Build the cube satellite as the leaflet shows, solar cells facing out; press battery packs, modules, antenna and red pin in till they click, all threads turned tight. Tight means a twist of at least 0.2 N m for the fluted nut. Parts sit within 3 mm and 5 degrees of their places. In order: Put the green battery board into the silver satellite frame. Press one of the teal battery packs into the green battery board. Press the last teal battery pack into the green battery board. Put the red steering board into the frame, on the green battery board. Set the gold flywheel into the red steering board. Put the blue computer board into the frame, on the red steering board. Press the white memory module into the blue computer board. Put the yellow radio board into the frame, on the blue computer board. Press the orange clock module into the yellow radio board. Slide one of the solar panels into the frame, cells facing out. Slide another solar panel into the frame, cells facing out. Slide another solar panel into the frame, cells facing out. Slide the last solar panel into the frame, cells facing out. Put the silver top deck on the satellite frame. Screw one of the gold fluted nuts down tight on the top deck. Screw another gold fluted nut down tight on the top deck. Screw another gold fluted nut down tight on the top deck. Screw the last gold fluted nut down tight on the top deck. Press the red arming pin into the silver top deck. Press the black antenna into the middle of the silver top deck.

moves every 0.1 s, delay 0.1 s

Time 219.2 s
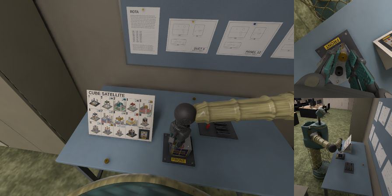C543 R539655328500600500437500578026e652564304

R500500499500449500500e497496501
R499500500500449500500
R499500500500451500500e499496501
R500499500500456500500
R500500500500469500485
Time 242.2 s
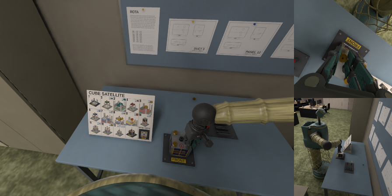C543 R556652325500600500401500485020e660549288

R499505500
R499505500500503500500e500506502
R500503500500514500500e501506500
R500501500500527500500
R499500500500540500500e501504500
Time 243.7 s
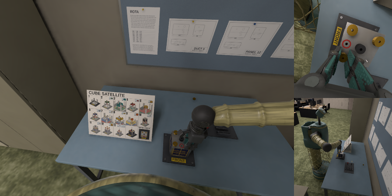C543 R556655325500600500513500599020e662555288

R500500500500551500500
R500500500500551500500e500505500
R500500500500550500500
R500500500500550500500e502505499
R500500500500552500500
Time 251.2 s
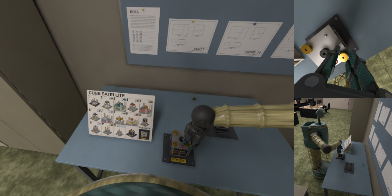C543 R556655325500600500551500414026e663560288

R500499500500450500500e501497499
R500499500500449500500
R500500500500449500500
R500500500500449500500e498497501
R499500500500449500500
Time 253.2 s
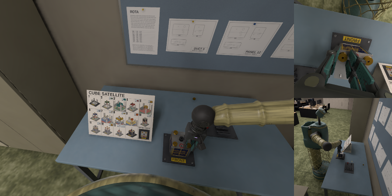C543 R556655325500600500401500516026e661551289

R500500500500495500500
R499500500500521500500e501504500
R499500500500539500500
R499500500500548500500e501504500
R499500500500551500500
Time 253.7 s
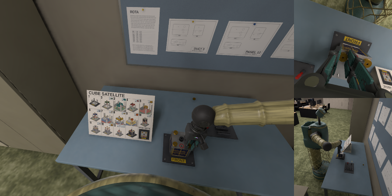C543 R556655325500600500403500522020e661552289

R500500500500551500500e501505499
R500500500500551500500
R499500500500551500500e503505499
R499500500500551500500
R499500500500550500500
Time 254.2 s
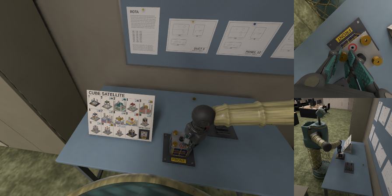C543 R556655325500600500456500590020e661554288

R500500500500551500500e501505499
R500500500500551500500
R500500500500551500500e502505499
R500500500500551500500
R499500500500551500500e502505499
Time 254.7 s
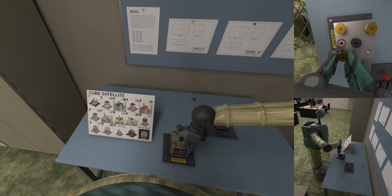C543 R556655325500600500558500582020e662556288

R499500500500551500500
R500500500500551500500e503505498
R500500500500551500500
R499500500500552500500
R499500500500550500500e502505499
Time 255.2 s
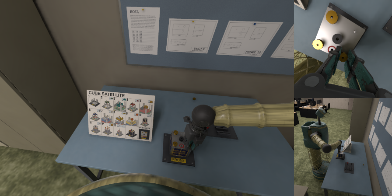C543 R556655325500600500600500507020e663558288

R499500500500550500500
R500500500500551500500e501506499
R499500500500549500500
R499500500500543500500
R499499500500534500500e500504500
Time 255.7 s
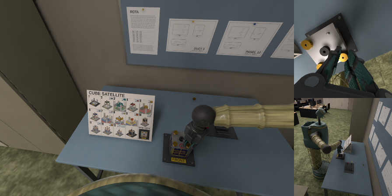C543 R556655325500600500554500416020e664560287

R499499500500519500500
hold
hold
hold
hold
R499499500500486500510
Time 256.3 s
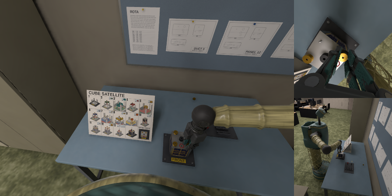C543 R556655325500600500524500403020e664561287

R499499500500471500507
R500500500500460500500e499498500
R500500500500453500500
R500500500500450500500
R499500500500449500500e498497502
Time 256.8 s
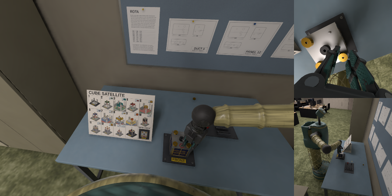C543 R556655325500600500573500432027e663559287

R499500500500449500500
R500500500500449500500e500497500
R501499500500449500500
R500499500500449500500
R499500500500449500500e500497500
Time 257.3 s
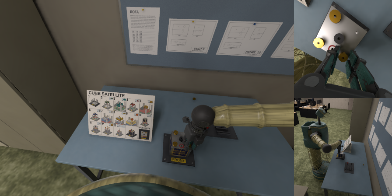C543 R556655325500600500597500523027e663557288

R499500500500449500500
R500500500500449500500
R500499500500450500500e498497501
R499500500500449500500
R500500500500449500500e499498500
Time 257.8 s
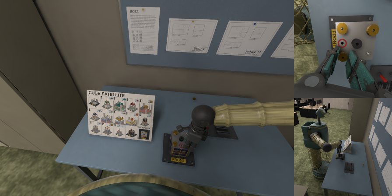C543 R556655325500600500535500594027e662555288

R500500500500449500500
R499499500500449500500
R499499500500450500500e499497501
R499500500500449500500
R500500500500449500500e498498501
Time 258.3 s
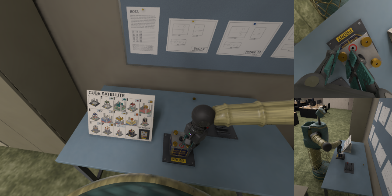C543 R556655325500600500442500581027e661553289

R500500500500450500500
R500500500500451500500
R500500500500457500500e499498500
R499499500500468500485
R500500500500495500500
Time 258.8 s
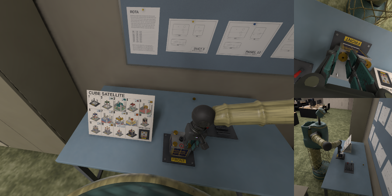C543 R556655326500600500400500509027e661551289

R500500500500521500500
R499500500500539499500e501504501
R499500500500548500500
R500500500500551500500
R499500500500552500500e501504500
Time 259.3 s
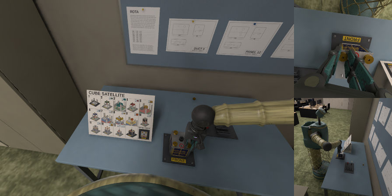C543 R556655325500600500408500540021e661552289

R499500500500551500500
R499500500500550500500e503505499
R499500500500550500500
R499500500500552500500
R499500500500551500500e501505500
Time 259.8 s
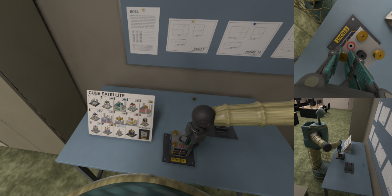C543 R556655325500600500483500599021e661554288

R499500500500551500500
R499499500500551500500e502505499
R499499500500551500500
R499499500500551500500
R499499500500551500500e502505499
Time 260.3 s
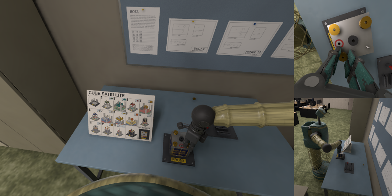C543 R556655325500600500573500569021e662556288

R499499500500551500500
R499499500500552500500
R499499500500552500500e503506498
R499499500500551500500
R500499500500550500500
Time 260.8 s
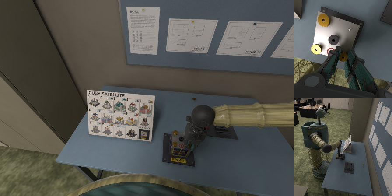C543 R556655325500600500599500487021e663558288

R500499500500551500500e502505498
R500499500500550500500
R500499500500543500500
R500499500500534500500e501503499
R500499500500520500500
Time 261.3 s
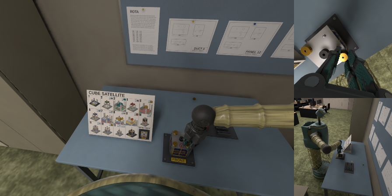C543 R556655325500600500547500412021e664560287

hold
hold
R500499500500486500510
R500499500500470500506
R500499500501459500500e499497500
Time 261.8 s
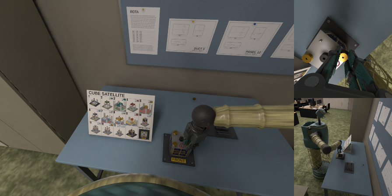C543 R556655325500600500527500404021e664561287

R499500500501453500500
R499500500500450500500e499497501
R499500500500449500500
R500500500500448500500e498497501
R500499500500449499500
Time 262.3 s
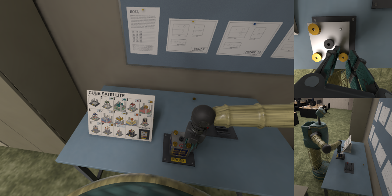C543 R556655325500600500594500465027e663559288

R500500500500450500500e498496501
R500500500500449500500
R500500500500449500500e498497501
R499499500500449500500
R499500500500449500500e500498500
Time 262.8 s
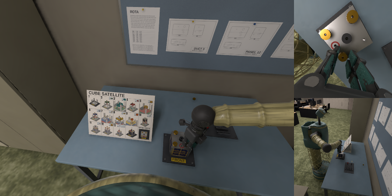C543 R556655325500600500581500558027e662556288

R500500500500450500500
R500500500500449500500
R500499500500449500500e499496500
R499499500500449500500
R499500500500449500500e499498501
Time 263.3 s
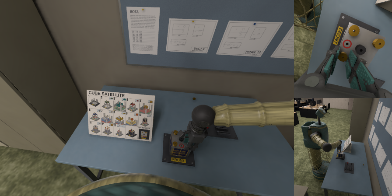C543 R556655326500600500506500600027e662554288

R500500500500449500500
R500500500500449500500e499497500
R499500500500449500500
R499500500500448500500e497497502
R500499500500451500500
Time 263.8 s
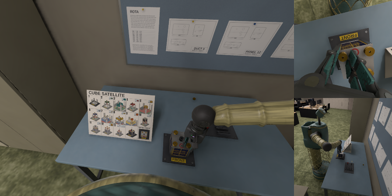C543 R556655325500600500420500561027e661552289

R500499499500457500500
R500500500500468500485e498499501
R499500500500495500500
R500500500500522500500
R499500500500538500500e501504500
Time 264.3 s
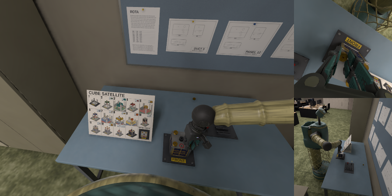C543 R556655326500600500400500491020e661551289

R499500500500547500500
R499500500500551500491e501505500
R499499500500551500500
R499499500500551500500e500504500
R499499500500552500500
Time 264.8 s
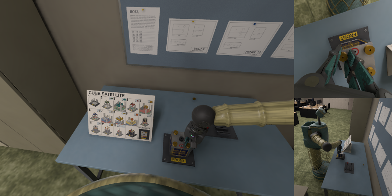C543 R556655325500600500424500565019e661553289

R499499500500551500500e502505499
R499499500500551500500
R499499500500551500500
R499499500500550500500e501505500
R499499500500550500500
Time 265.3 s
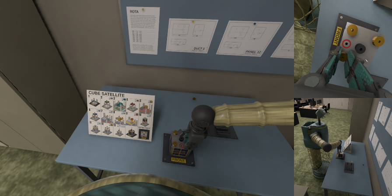C543 R556655325500600500523500597019e661554289

R499499500500551500500
R499499500500551500500e503505498
R499499500500552500500
R500499500500552500500
R499499500500551500500e502505499
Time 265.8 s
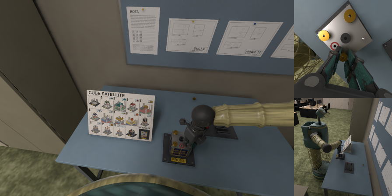C543 R556655325500600500590500545019e662557288

R499499500500551500500
R500499500501551500500e502505498
R500499500501551500500
R500499500500551500500
R499499500500549500500e501505500
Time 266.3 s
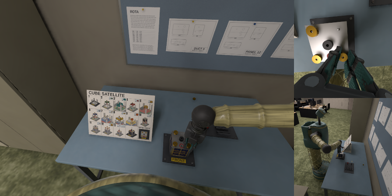C543 R556655325500600500581500442019e663559287

R499499500500543500500
R500499500500535500500
R500499500500519500500
hold
hold
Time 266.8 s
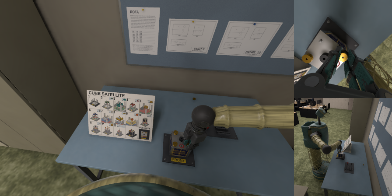C543 R556655325500600500525500403019e664561287

R500499500500486500510
R500500500500471500507e501500499
R499500500500460500500
R499500500500452500500
R499500500500449500500e499496501
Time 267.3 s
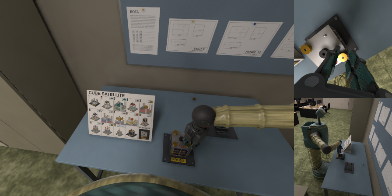C543 R556655325500600500559500419026e663560287

R500500500500449500500
R500500500500450500500e500497500
R500500500500450500500
R500499500500449500500e499496500
R499499500500449500500
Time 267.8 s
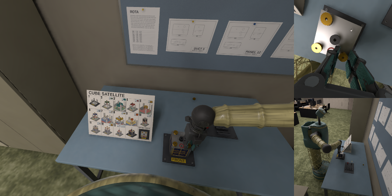C543 R556655325500600500600500504026e663558288

R499500500500449500500e499497501
R500500500500449500500
R500500500500449500500
R500499500500449500500e499497500
R499499500500449500500
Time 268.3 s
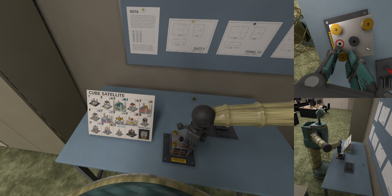C543 R556655325500600500553500585026e662555288

R500500500500449500500
R500500500500449500500e500497500
R499500500500449500500
R499500500500450500500
R499500500500449500500e499497501
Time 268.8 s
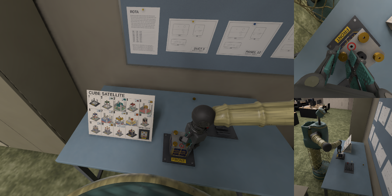C543 R556655325500600500458500591026e661553289

R500500500500449500500
R500500500500450500500e499497500
R500499500500450500500
R499499500500456500500
R499499500500469500485e499499501
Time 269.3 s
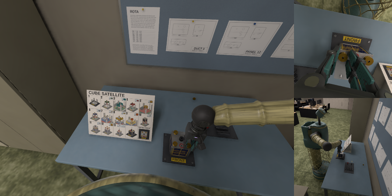C543 R556655325500600500401500517026e660551289

R500500500500495500500
R500500500500521500500
R499500500500539500500e501504500
R499500500500548500500
R499500500500551500491e501505500
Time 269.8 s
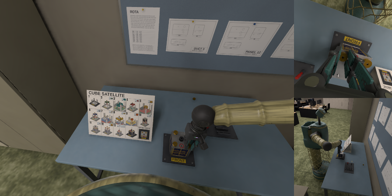C543 R556655325500600500402500522019e661551289

R499500500500552500500
R499500500500552500500e502505499
R499500500500551500500
R499500500500551500500
R499500500500551500500e501505500
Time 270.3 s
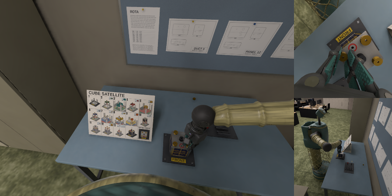C543 R556655325500600500456500590019e661553289

R499500500500551500500
R499500500500551500500e501506500
R499500500500551500500
R499500500500551500500
R499500500500551500500e502506499
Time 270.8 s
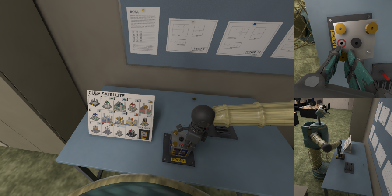C543 R556655325500600500558500581019e662555288

R499500500500551500500
R499500500500550500500
R499500500500551500500e502506499
R500500500500552500500
R500500500501552500500
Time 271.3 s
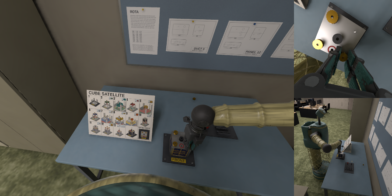C543 R556655325500600500600500498020e663558288

R499500500500552500500e503506498
R499500500500552500500
R499500500500551500500
R500500500500544500500e501505499
R499500500500534500500
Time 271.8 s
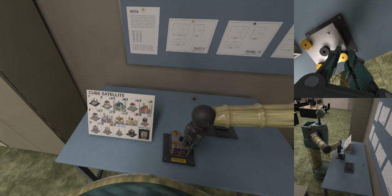C543 R556655325500600500554500416020e663559288

R499500500500520500500
hold
hold
R500500500500510500500
R500500500500518500500
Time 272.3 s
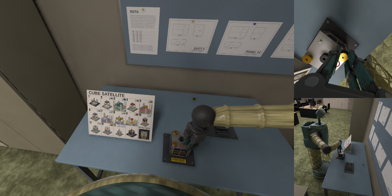C543 R556655325500600500524500403021e664561287

R499500500500514500500
hold
hold
R499500500500503500510
R499500500500503500507
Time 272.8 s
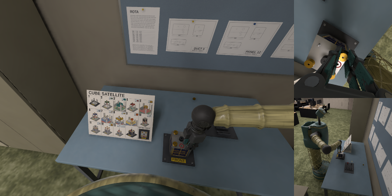C543 R556655325500600500510500400020e663561287

hold
hold
R500498500
R501489502500499500500e501497497
R503480507500495500500e501492495
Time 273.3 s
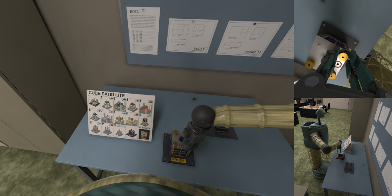C543 R556655325500600500507500400028e664561287

R509483522500485500500e500491496
R514492537500475500520e500496499
R517501546500469500500e499502503
R519507548500468500500e496505507
R518509547500468500500e494506510
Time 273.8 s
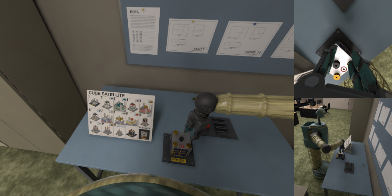C543 R562649340500600500541500409048e664558286

R518510547501468500500e495507510
R518511547501468500500e493508512
R518511546501468500500e492508513
R518511546501468500500e491509514
R518510547501468499500e490508515
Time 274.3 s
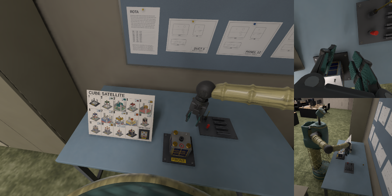C543 R572654366499600499586500450048e660562293

R518510547501468499500e488509517
R518511548501468500500e488511517
R517511547501468500500e487511517
R518511547502468500500e485513519
R518511546501468500500
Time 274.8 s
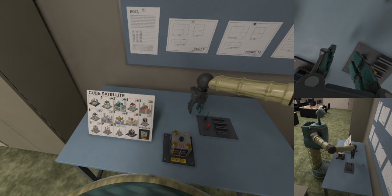C543 R583660392500600499600500509048e653568302

R518511547501468500500
R517512547502468499500
R518511547502468499500
R518510546501468500500
R517511547501468500500
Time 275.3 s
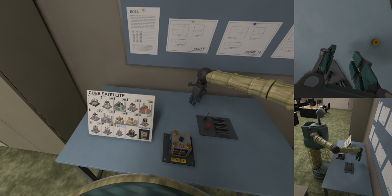C543 R593666418500600499576501565048e642576314

R516512545502470499500
R515511541502472499500
R512510532501477499500
R509509524501484499500
R505508515502491499500
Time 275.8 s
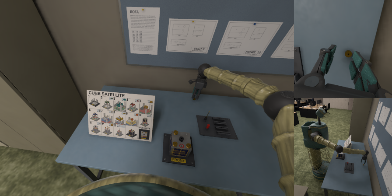C543 R602672441499600499531501595048e624585327

R502505508502495499500
hold
hold
R499500500500500500500
hold
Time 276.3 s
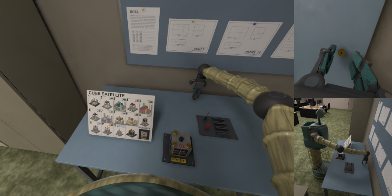C543 R604674445500600500522500598048e620588330

hold
R500507498500500500486
R501514496
R502517497
R502515498
